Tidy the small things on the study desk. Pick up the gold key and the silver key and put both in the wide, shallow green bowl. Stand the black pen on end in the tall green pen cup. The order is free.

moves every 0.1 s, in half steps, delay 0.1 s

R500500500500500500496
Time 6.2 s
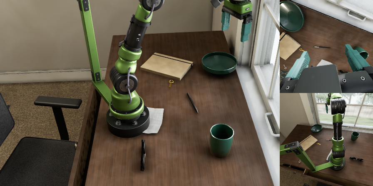C537 R570661538500600500548500413094e496611517

R488506507
R468516517500500500488
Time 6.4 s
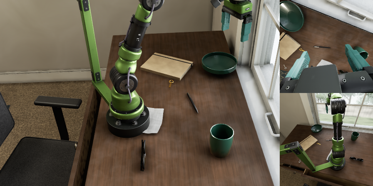C537 R570661538500600500548500412093e496611517

R443528530500502500500
R425538539500502500492
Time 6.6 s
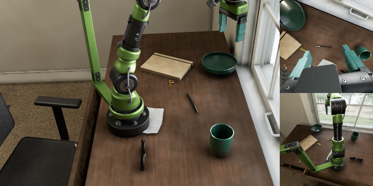C537 R566663540500600500548500412082e493610517

R415542546500502500500
R411542547500502500493
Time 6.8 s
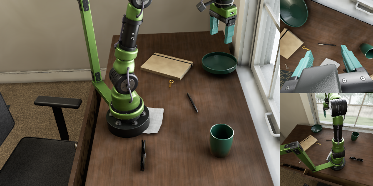C537 R557668545500600500548500412074e487608516

R411544547500502500500
R413544546501502502492
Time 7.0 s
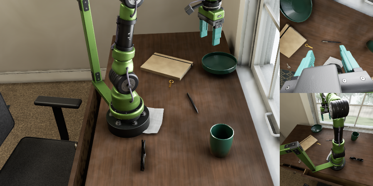C537 R548672550501600500547500412067e480606515

R413544546501502502500
R411542547500502500492
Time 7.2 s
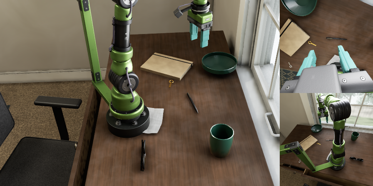C537 R538677555500600500546500411059e475606513

R411542547500502500500
R413544546501502502493
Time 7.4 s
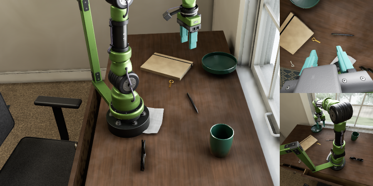C537 R529682560501600500545500411051e472605512

R413544546501504502500
R413544546
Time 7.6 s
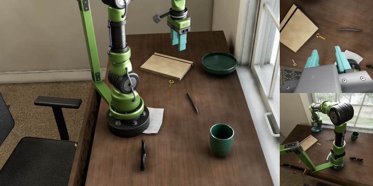C537 R519687565500600500545500411044e469605511

R411544547500502500500
R411544547500502500500
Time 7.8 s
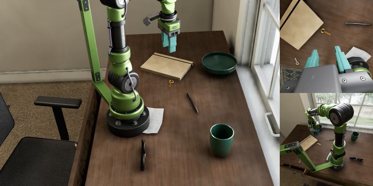C537 R510692570500600500544500410044e468605511

R413542546
R413542546501502502500
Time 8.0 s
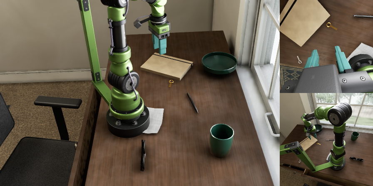C537 R500696576501600500543500410044e469605512

R413544546501504502500
R414544548
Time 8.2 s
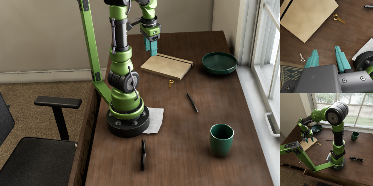C537 R491701581500600500542500409044e470605515

R412544549
R411544547500502500500
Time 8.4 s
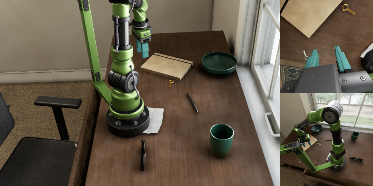C537 R481706586500600500542500409044e473606520

R413546546500504500500
R417548545
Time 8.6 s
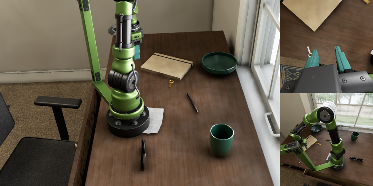C537 R472711591500600499541499409044e475608526

R420556543503502501500
R426564541503502501500
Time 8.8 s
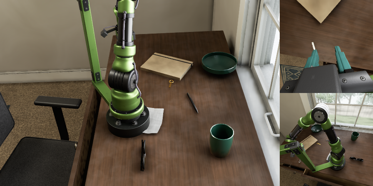C537 R463716596500600499540499408044e476610534

R442564532
R461554520
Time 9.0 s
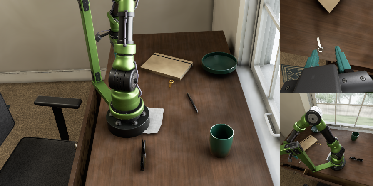C537 R455723600500600500540500408044e476614543

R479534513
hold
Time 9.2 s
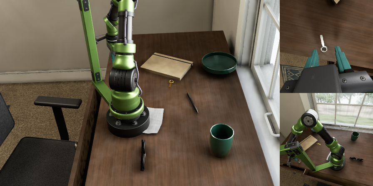C537 R451729601500600500540500408044e475617550

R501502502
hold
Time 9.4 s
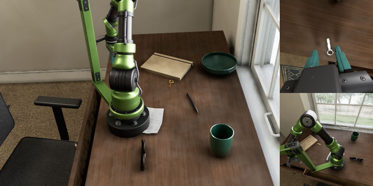C537 R451730602500600500539500408044e474618551

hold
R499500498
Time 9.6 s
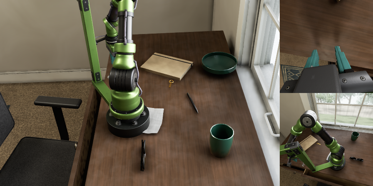C537 R451730602500600500539500408044e475618551

R494500485500502500500
R483500468
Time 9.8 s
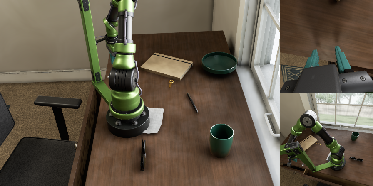C537 R451730601500600500539500408044e475618551

R471506451500502500500
R468514444
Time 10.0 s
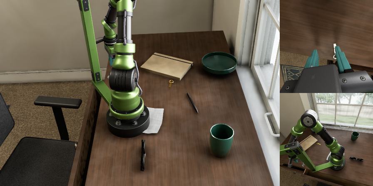C537 R448730597500600500538500408044e474617549

R479526459500502500500
R489534479
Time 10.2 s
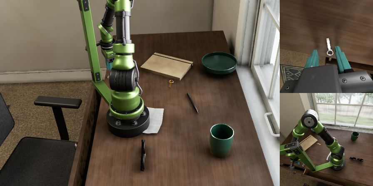C537 R445732591500600500538500408044e471616547

R496528491
R499516498
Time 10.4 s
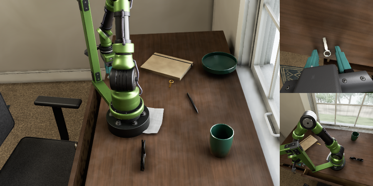C537 R444736590500600500537500407044e470616549

hold
R500502500
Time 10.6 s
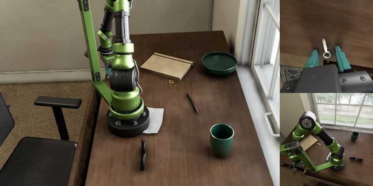C537 R444737590500600500538500407044e470617550

R500500500500500500460
R500500500500500500460
R500500500500500500460
hold
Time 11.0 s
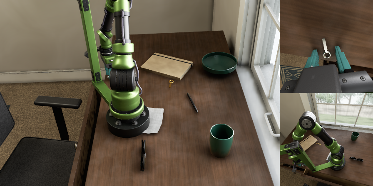C537 R444737590500600500538500407044e470617550

R500500500500500500467
hold
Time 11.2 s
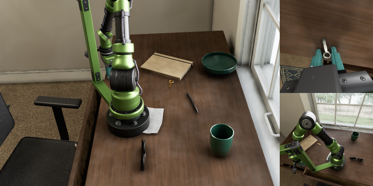C537 R444737590500600500538500407021e470617550

R500496500
R502476499
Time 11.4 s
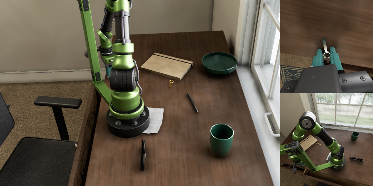C537 R444737590500600500538500407021e470617550

R504456500
R509448501
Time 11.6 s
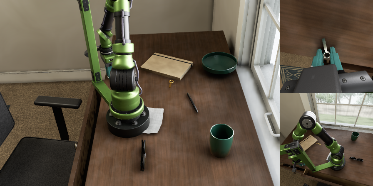C537 R444735590500600500537500407021e470616549

R511452500
R507470501
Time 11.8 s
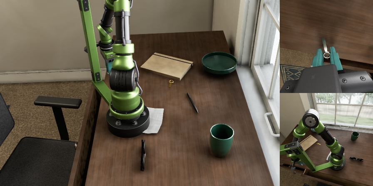C537 R445729590500600500538500407021e471614544

R503490501
hold
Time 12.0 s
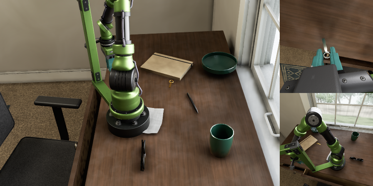C537 R446725590500600500538500407021e471612541

hold
R522488500500498500500
R548474502500494500500
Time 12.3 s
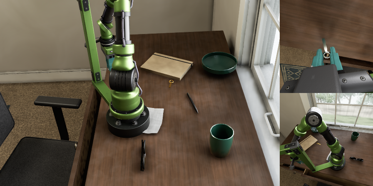C537 R446725590500600500538500407021e471612541

R574468502500492500500
R593472501499490498500
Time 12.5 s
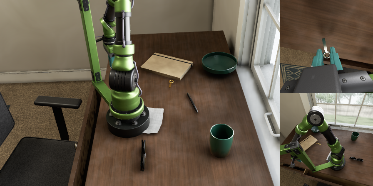C537 R451723590500600500539501408021e473611538

R606482500497490499500
R610490500498488501500
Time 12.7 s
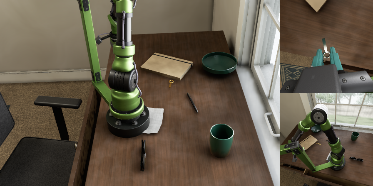C537 R461719590500600500543500410021e475610534

R611496502500488500500
R609500503502488499500
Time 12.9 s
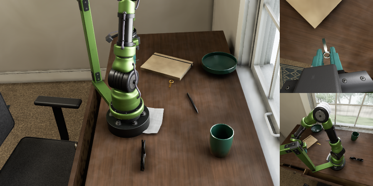C537 R473718590499600500546500411021e478610532

R608500501499488498500
R610500500499490498500
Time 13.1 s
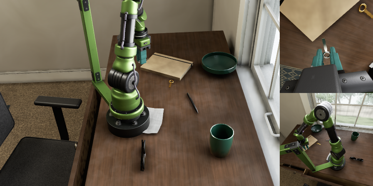C537 R485718590499600500550500413021e481610532

R611500502500490500500
R609500503500488500500e549516504
